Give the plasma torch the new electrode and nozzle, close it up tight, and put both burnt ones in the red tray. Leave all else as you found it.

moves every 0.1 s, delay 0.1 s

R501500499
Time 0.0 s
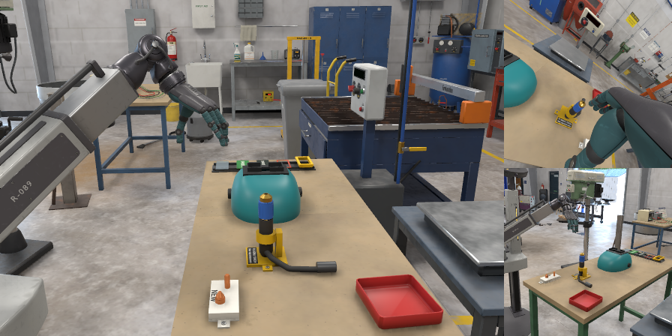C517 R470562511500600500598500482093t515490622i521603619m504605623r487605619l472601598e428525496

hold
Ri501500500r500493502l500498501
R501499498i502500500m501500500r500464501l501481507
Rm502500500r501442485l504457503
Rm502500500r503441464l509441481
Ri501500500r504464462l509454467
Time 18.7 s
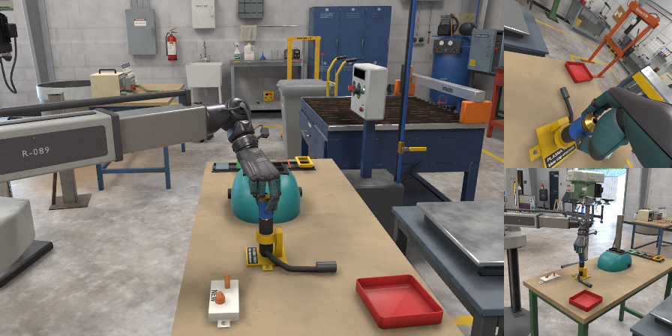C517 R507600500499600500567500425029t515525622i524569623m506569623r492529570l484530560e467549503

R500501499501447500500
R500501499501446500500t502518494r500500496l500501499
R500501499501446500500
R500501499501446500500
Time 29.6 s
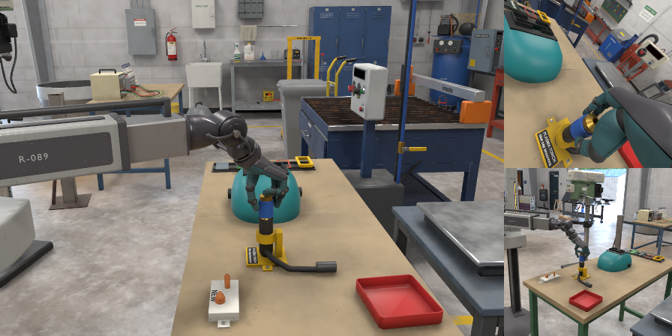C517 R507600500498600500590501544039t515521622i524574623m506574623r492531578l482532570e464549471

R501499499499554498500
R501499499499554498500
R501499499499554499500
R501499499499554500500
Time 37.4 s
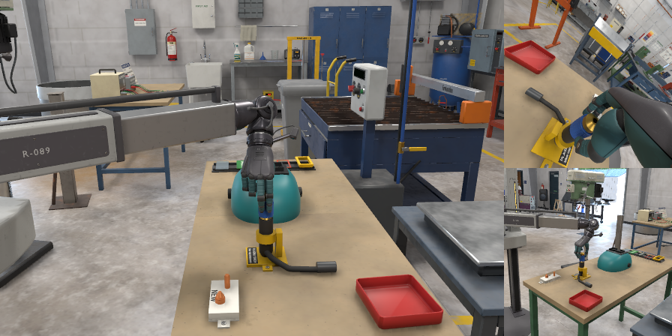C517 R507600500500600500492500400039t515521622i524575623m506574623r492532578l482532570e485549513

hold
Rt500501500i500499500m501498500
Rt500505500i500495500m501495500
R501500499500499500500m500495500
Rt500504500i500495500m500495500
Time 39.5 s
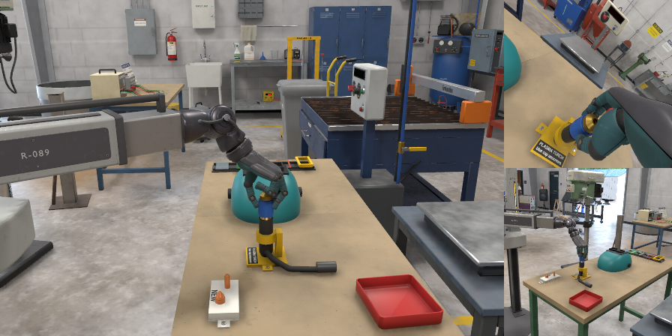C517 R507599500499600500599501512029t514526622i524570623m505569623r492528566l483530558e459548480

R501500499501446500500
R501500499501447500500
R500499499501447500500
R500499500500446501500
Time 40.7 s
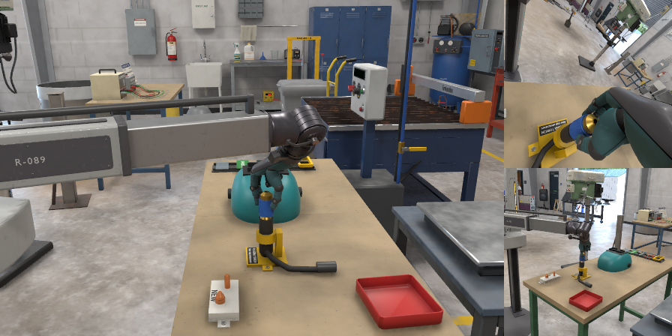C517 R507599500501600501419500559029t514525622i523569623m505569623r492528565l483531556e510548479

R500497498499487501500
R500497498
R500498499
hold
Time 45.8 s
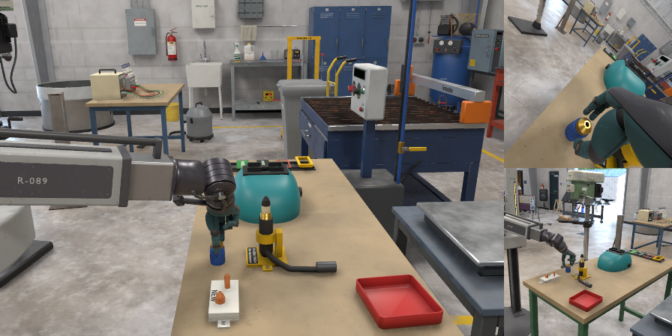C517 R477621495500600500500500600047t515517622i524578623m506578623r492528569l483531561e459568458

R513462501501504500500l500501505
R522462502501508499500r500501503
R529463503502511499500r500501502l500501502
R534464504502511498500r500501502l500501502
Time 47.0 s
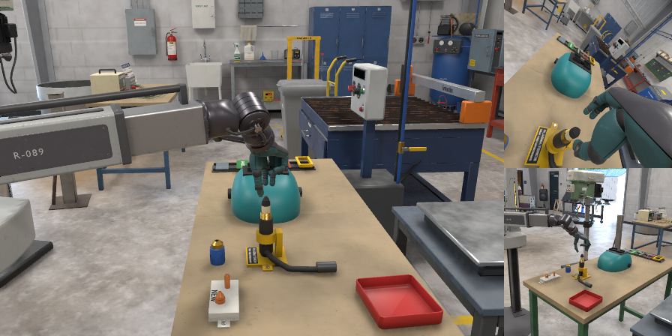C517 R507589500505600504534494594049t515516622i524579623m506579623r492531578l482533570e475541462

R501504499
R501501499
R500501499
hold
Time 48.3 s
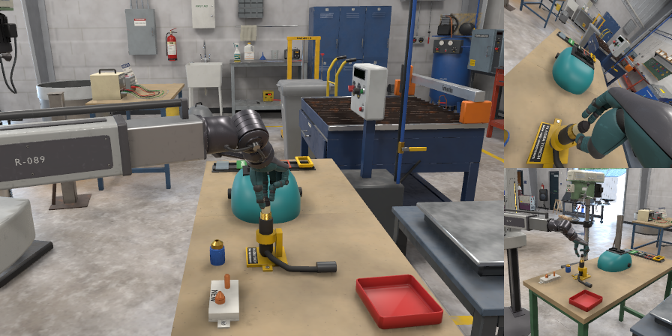C517 R507597499506600504535494593028t515526622i524569623m506569623r492531578l482533570e475548461

Rt500501500i500499500m500499500l500500501
Rt500503500i500499500m500498500
Rt499500500i500499500l500500501
Rt500504500i500495500m500496500
Rt500505500m500495500
Ri500495499m500495500
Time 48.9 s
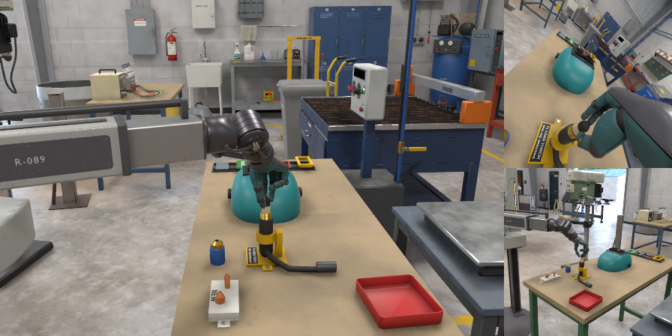C517 R507597499506600504535494593020t515530622i524565623m506564623r492531578l482532570e474548461

Rt500504500i500495499m500495500
Rt500499500m500500499
Rt500505498i500501500m500498498l501500500
Rt501510497i499499500m500496498r500499497l501499497
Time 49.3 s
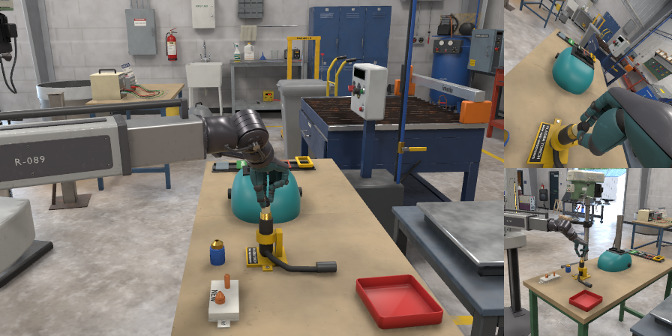C517 R507597499506600504535494593016t515531622i524561622m506562623r492531578l482532570e475548461

Rt501510497m500495499r500499496l502499496
Ri499496499r500499496
Ri499495499m500494498r500499496l502499496
R501499499r500499496l501499496
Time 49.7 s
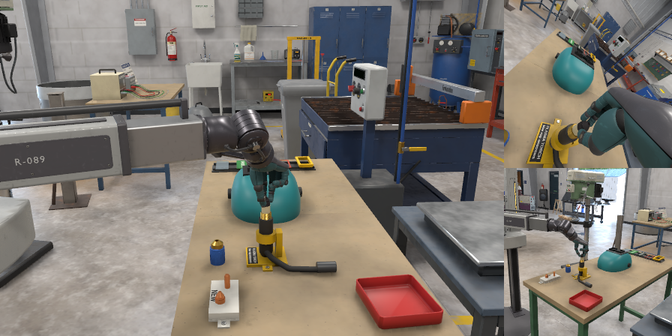C517 R507597499506600504535494593014t515533622i523562623m506561623r492530574l483531566e474548461

Rt500508497r500499496l501499496
R501498498r500499496l501499496
R501497498t500509497i500496499r500499496l501500497
R501497499t500506499i500498500m499497499r500499496
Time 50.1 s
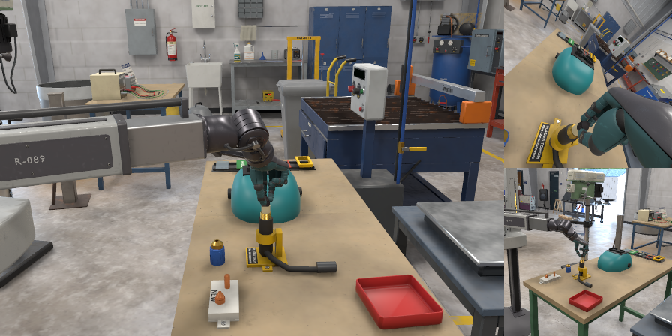C517 R507596499506600504535494593011t515534621i523561623m507560623r492529570l484530561e475548461

Rt500505499i500498500m499497499r500500497
R500498499t500507498i500496499m500495498l500501499
R500497499t501509497i499494499m500494498r500500497
Rm500494498l500501499
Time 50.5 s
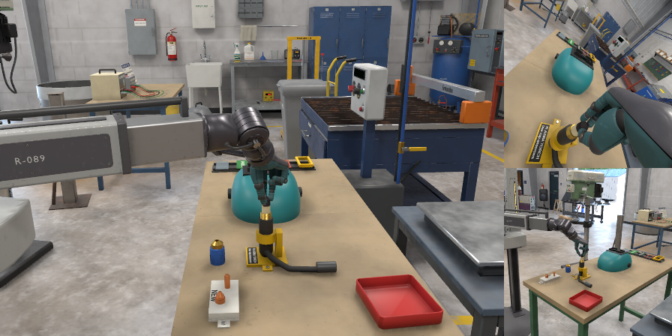C517 R507596499506600504535494593010t515535622i524560622m506560623r492528567l483531559e475547461

R501498499i499496499r499500497
R500498499
R500498499t500510497r500501497
R500498499
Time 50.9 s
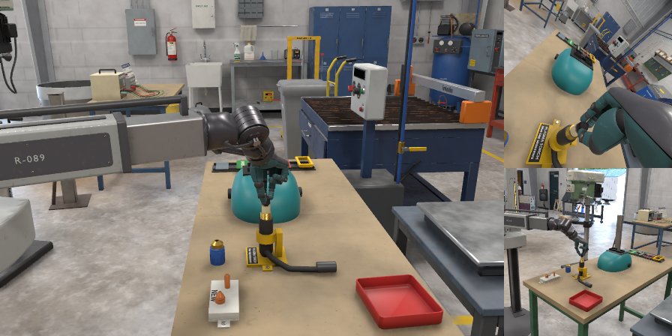C517 R507595499506600504535494593010t515535622i523559622m506559623r492529565l483531557e475546461

R501498498
R501498498
R501498499
R500498499
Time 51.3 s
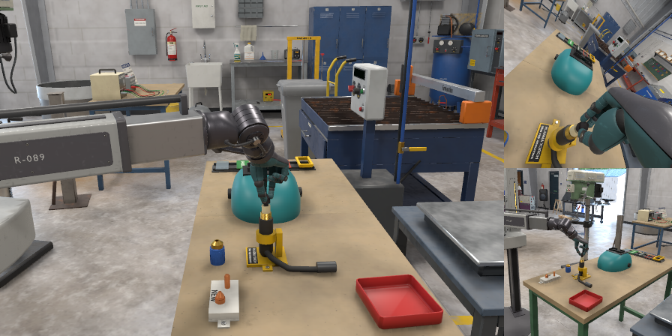C517 R507594499506600504535494593010t515535622i523559622m506559623r492529564l483531557e475546461

R500498499
R500498499
R501498499
R501498499
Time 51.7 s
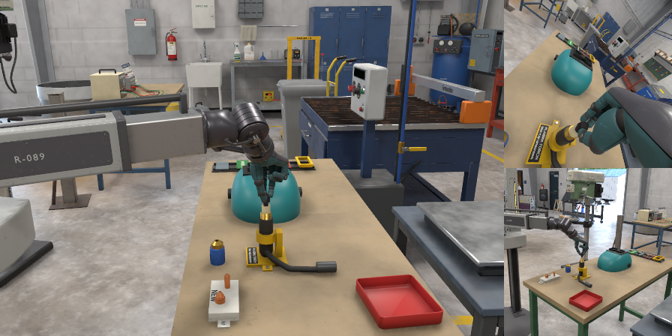C517 R507594499506600504535494593010t515535622i523559622m506559623r492529564l483531557e475545461

R501498499
R500498499
R500498499
R500498499
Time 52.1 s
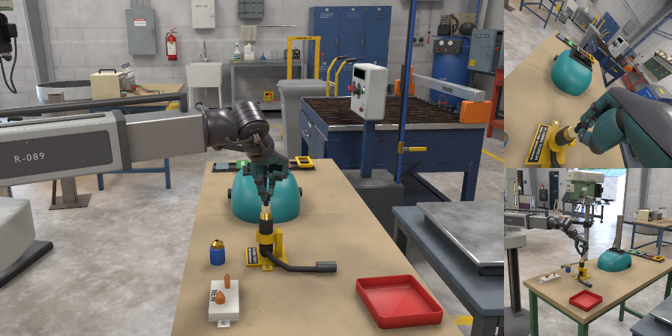C517 R507593499506600504535494593010t515535622i523559622m506559623r492529564l483531557e475545461

R501498499
R501498498
R501498498
R500498499
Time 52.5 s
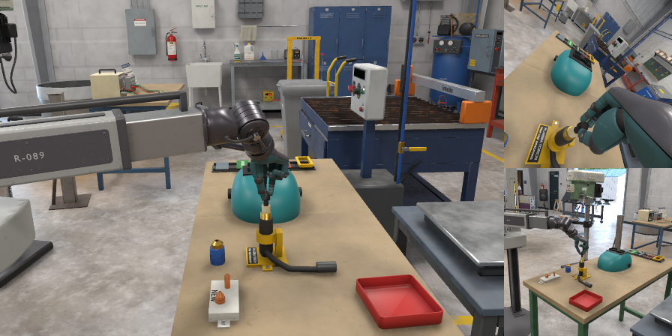C517 R507592499506600504535494593010t515535622i523559622m506559623r492529564l483531557e475544461

hold
R501499499
hold
hold
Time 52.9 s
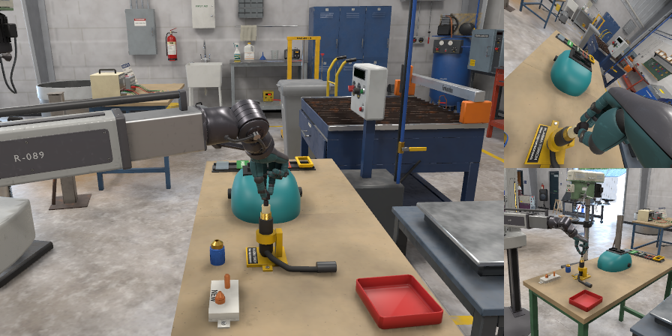C517 R507592499506600504535494593010t515535622i523559622m506559623r492529564l483531557e475544461

R501491498
R503485496500501500500
R510485491500503500500
R518493485500504500500
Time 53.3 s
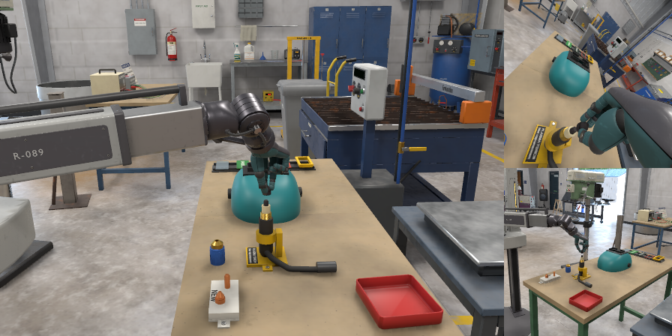C517 R508588499506600504536494593010t515535622i523559622m506559623r492529564l483531557e475541461

R528502478500505500500
R535511472500506500500
R539517469500506500500
R540519468500506500500
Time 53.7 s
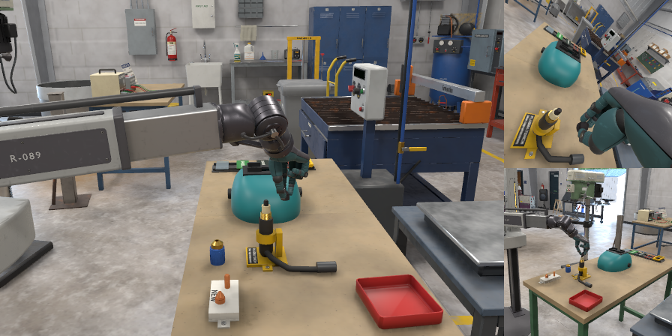C517 R520590489506600504543494590010t515535622i523559622m506559623r492529564l483531557e483541455

R540519468500506500500
R540520468500506499500
R539520468500506499500
R539520468500506500500
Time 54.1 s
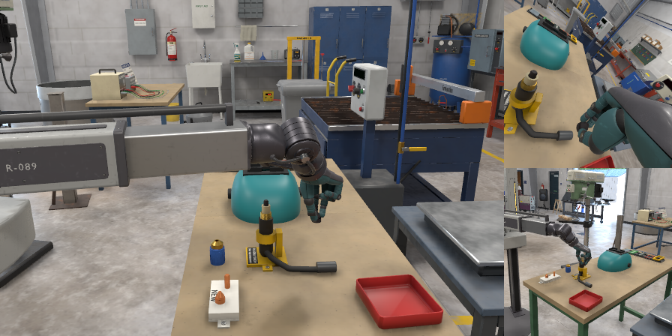C517 R539599475507600503551494586010t515535622i523559622m506559623r492529564l483531557e500550443

R539520468500506500500
R539520469500506499500
R539520469499506499500
R538521469499506500500
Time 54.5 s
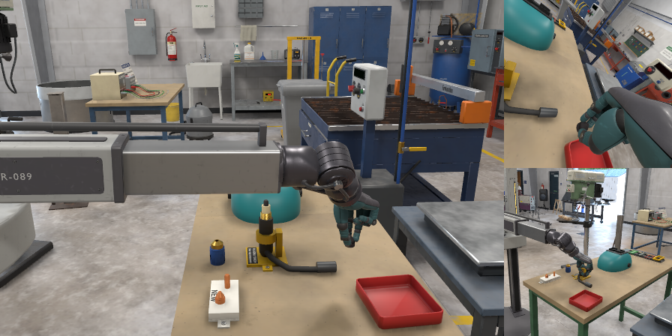C517 R553607464507600503557494582010t515535622i523559622m506559623r492529564l483531557e511556436

R535523472500506500500
R530526475500506499500
R520523483500504499500
R511519490
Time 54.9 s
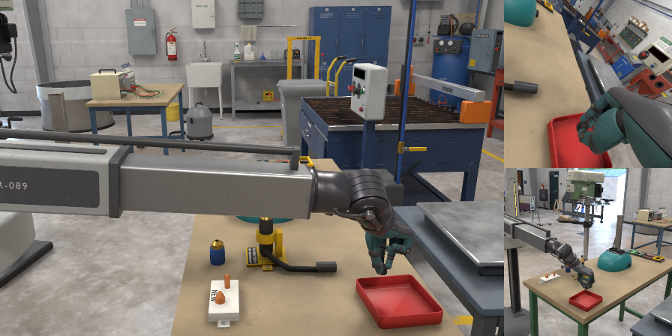C517 R568619452507600502564494576010t515535622i523559622m506559623r492529564l483531557e525567426

R504511496500501500500
hold
hold
hold
hold
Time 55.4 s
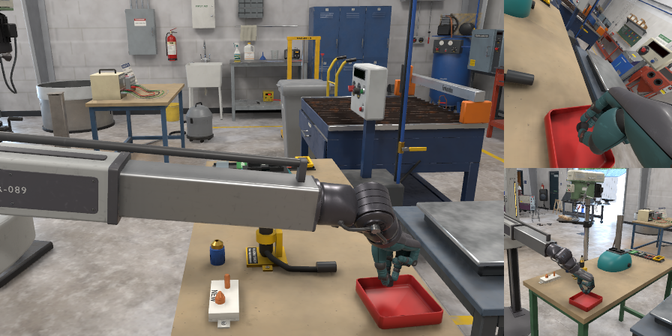C517 R569621452507600502565494576010t515535622i523559622m506559623r492529564l483531557e526569426

hold
R499499500
hold
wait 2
R500509499499500501500
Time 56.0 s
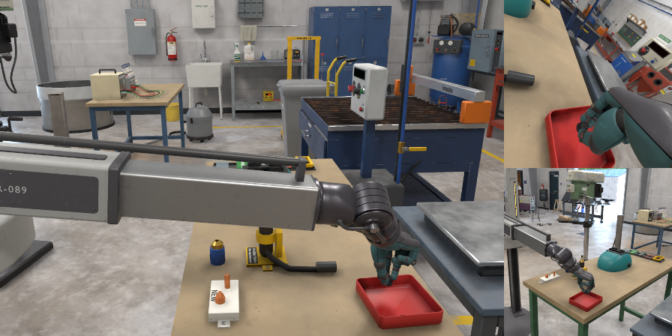C517 R568621452507600502565494576010t515535622i523559622m506559623r492529564l483531557e525569426

R501518499498500502500
R501522499
R500519499
R500512499
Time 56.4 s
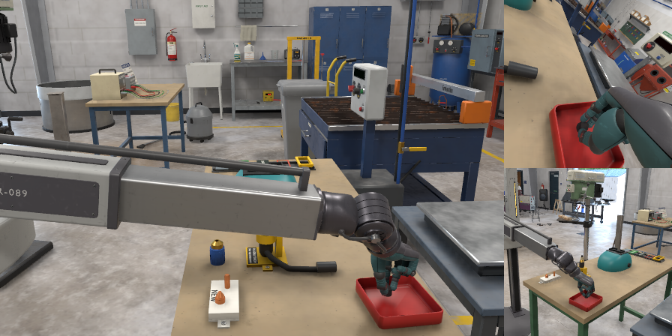C517 R569628452505600500565497576010t515535622i523559622m506559623r492529564l483531557e526574427

R500506499
R500502499
hold
Rt501510496l501500500
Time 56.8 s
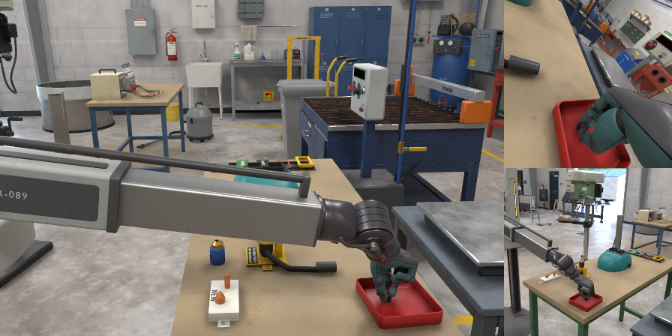C517 R569631452505600500565497576010t515535622i523559622m506559623r492529564l483531557e526577427

hold
Rt501508497i500498499m500496498
Rt500502500i500499500m500499500r500500499l500500501
Rt500499500i500501500m500501500r500500501
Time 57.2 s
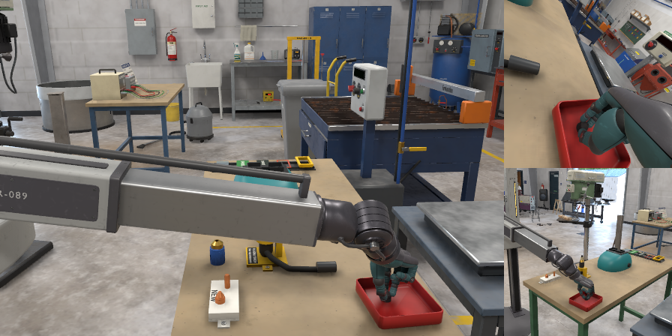C517 R569631452505600500565497576010t515535622i524560622m506559623r493529564l483531557e526577427

R500499499500499500500r500500501
Rt500499500i500501500m500501500r500500499
Ri500501500m500501500r500500499
R500498499t500497500i500503501m500503500
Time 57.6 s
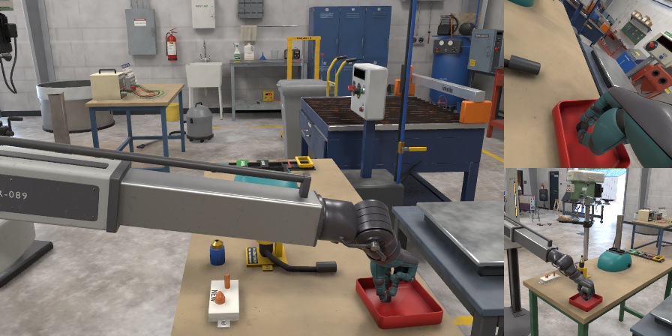C517 R569631452505600500564497576013t515533622i524561623m506561623r493529565l483531557e527577427

R500492499t500494500i500507501m500507500r499500503l500500504
R499483500t500493500i500508500m500508500r499501506l500500505
R495474503i500506500l500500509
R489468507501499500500i500503500l500500504
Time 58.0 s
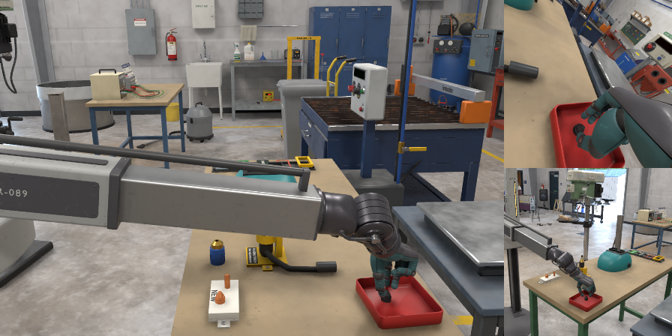C517 R568625453505600500564497577028t515526622i524569624m506569623r492530570l482531562e526571428

R478466515501500499500i500501499r500501503l500500505
R468469523502500499500r500501503l500500505
R462472529502500499500r500501503
R460475532501500499500r499501503l500501502
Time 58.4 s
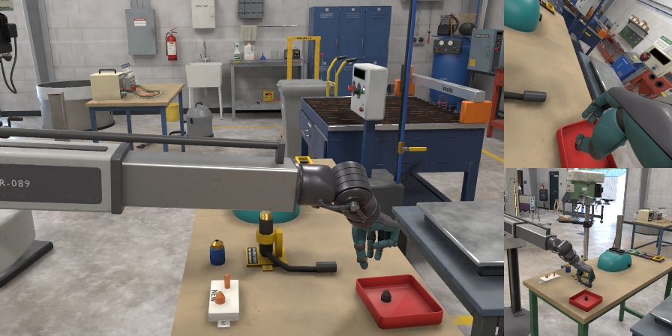C517 R558613460506600502564494577030t515525622i524570623m506570623r492531574l482531567e517563432

R459477532501500499500l501501502
R458478532502500499500r500500502
R458477532502500499500l500501502
R459477532501500499500
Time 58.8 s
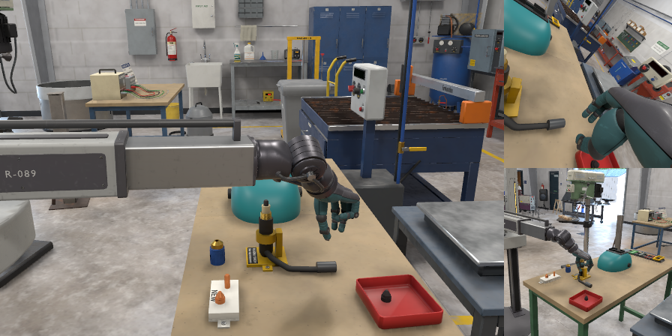C517 R541603474509600503564492576030t515525622i524570623m506570623r491532577l482531570e499555442

R459478531501500499500
R459477531502500499500
R459478532502500499500
R459480532502500499500
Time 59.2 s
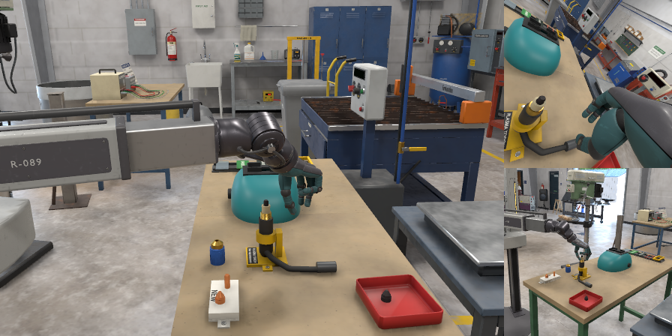C517 R523594487511599505564489576030t515525622i524570623m506570623r492531578l481532571e481548453

R463488528502500499500
R470497523
R481506515501500500500
R491512507501500500500
